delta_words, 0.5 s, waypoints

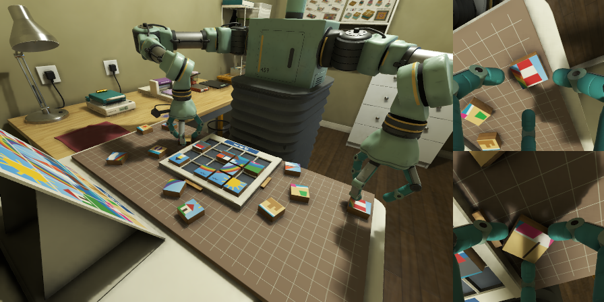R -134 350 653, 0 100 2, -4 -2 100, 50, tips 0 -33 137, 29 16 136, -29 16 136. L 331 305 351, -1 100 1, 87 1 -50, 61, tips 0 39 140, 33 -19 141, -33 -19 140. Base. Camera 377, 2 52 86, 100 -4 0

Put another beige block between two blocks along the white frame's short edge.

R cw 1 close 20t500509495i488494493m512493493 L away 1 tipaway 0t500500501i499500501m500500500 B500500500
